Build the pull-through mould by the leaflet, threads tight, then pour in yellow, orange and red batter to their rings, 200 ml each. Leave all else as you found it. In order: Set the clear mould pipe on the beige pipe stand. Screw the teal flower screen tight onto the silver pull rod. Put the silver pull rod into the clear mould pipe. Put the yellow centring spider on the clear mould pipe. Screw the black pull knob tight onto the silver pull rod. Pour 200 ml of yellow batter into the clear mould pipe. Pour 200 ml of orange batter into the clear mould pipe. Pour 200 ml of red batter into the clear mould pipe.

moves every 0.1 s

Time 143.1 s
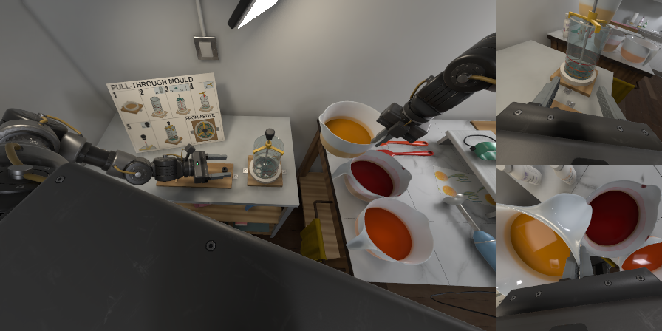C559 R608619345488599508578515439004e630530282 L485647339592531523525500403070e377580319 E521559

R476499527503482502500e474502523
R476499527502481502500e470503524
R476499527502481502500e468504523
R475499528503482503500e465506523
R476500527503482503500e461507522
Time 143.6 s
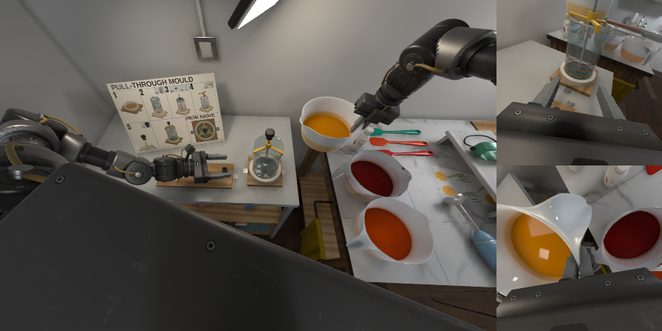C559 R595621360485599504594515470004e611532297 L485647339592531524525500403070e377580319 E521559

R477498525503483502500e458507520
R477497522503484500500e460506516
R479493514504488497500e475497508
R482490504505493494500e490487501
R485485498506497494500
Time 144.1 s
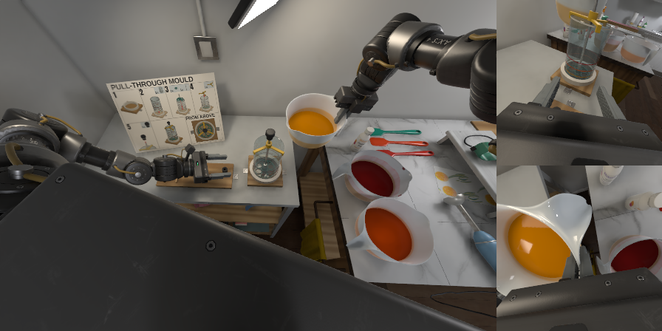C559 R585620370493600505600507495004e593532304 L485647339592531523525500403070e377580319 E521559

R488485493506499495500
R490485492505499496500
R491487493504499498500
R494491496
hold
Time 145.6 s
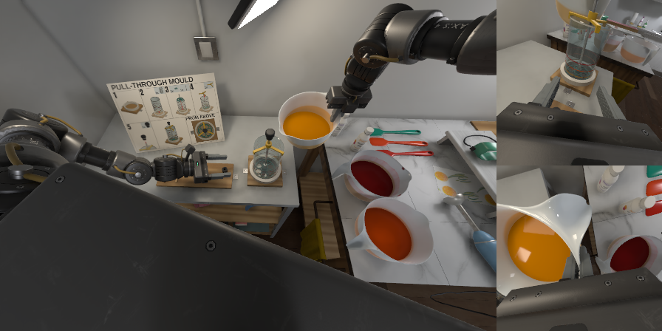C559 R579615367504599513600496497004e595524302 L485648339592531523525500403070e377580319 E521559

R498493499502500500500
R498488498504500497500
R496485496504500496500
R495485495504500497500
R495486495504500497500
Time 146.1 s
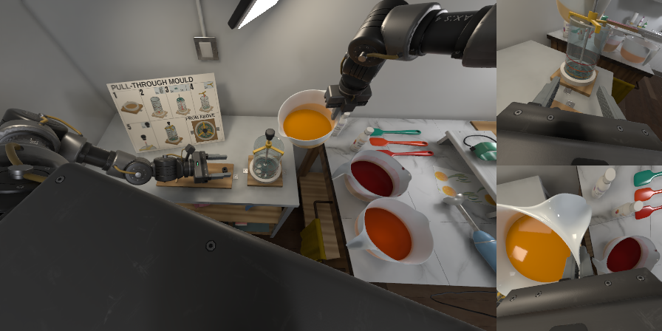C559 R579611366514597518599487496004e593520301 L485648339592531523525500403070e377580320 E521559

R496487496504500497500
R495488498503499497500
R495487498503499497500
R495487496504500497500
R495489496504500498500
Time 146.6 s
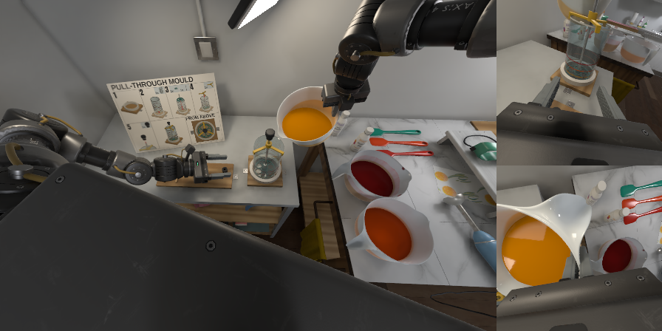C559 R577606365524594525597476495004e590515300 L485648339592531523525500403070e377580319 E521559

R495489495503500498500
R496490495503500498500
R496491496503500498500
R495491497502500498500
R496492498502500499500
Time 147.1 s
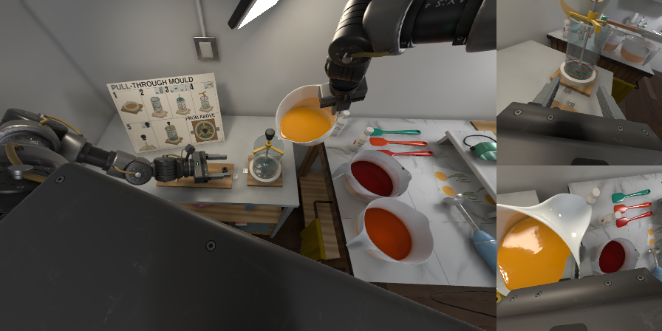C559 R575603364532590529595468494004e585512300 L485648339592531523525500403070e377580320 E521559

R496493497503500500500
R497493496503500500500
R497493496502500500500
hold
R497495498501500501500
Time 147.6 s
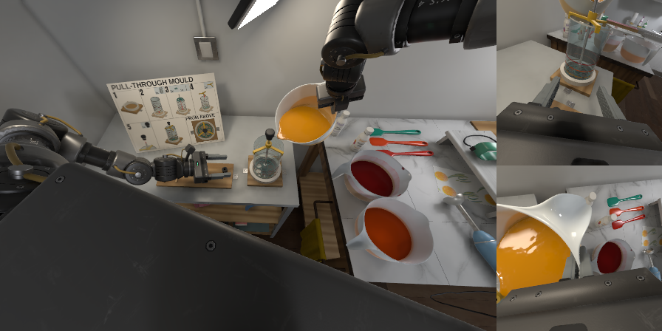C559 R574601363536588532593465493004e583511300 L485647339592531523525500403070e377580320 E521559

R498496499
hold
hold
hold
hold
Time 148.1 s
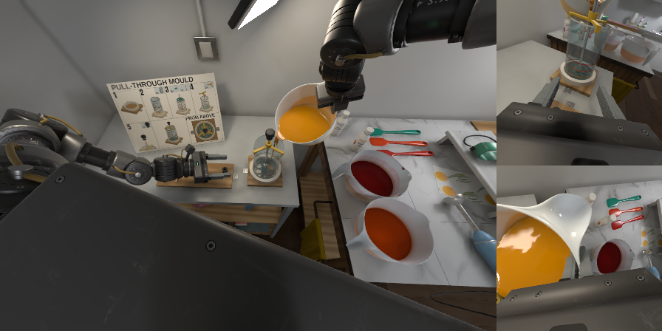C559 R574601363536588532593464493004e583510300 L485648339592531523525500403070e377580319 E521559

hold
hold
hold
hold
R498495499501500501500
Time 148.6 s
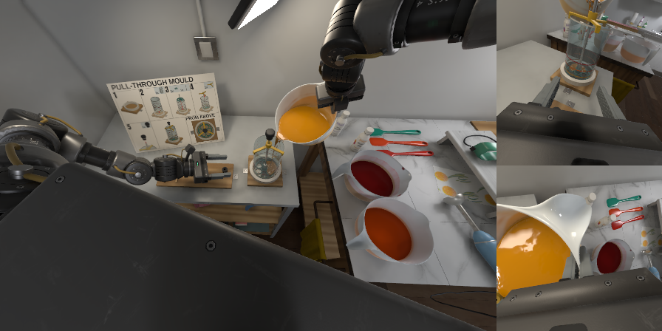C559 R574601363536588532593464493004e583510300 L485648339592531523525500403070e377580319 E521559

R498495498502500501500
hold
R498496498501500502500
hold
hold
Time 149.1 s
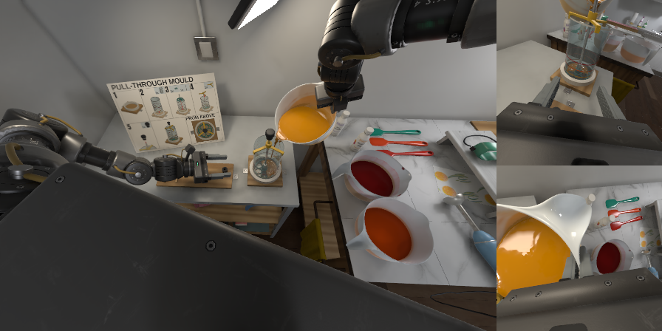C559 R573600363538587533593463492004e582510300 L485647339592531523525500403070e377580320 E521559

hold
hold
hold
hold
hold
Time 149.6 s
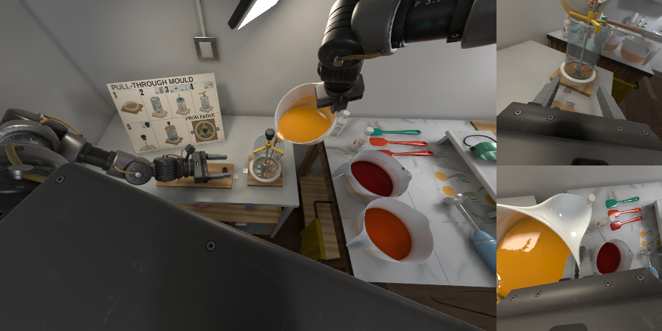C559 R574600363538587533593463492004e582510300 L485648339592531523525500403070e377580320 E521559

hold
R498495498501500501500
hold
hold
hold
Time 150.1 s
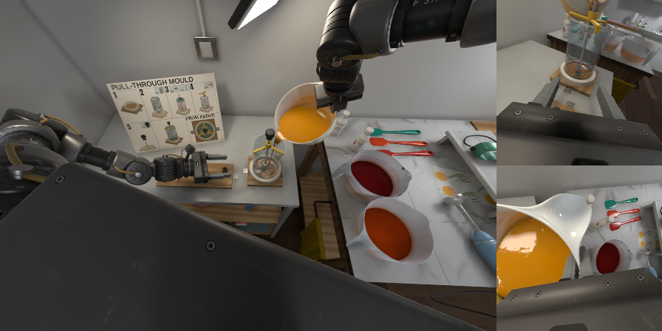C559 R573600363538586533592462492004e582510300 L485648339592531523525500403070e377580320 E521559

hold
hold
hold
R500497499
hold
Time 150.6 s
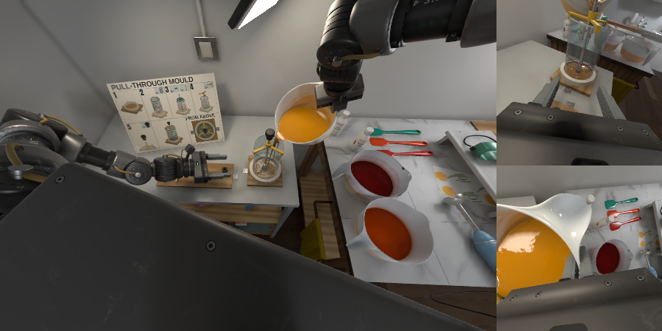C559 R573600363538586533592462492004e582510300 L485648339592531523525500403070e377580320 E521559

hold
hold
hold
hold
hold
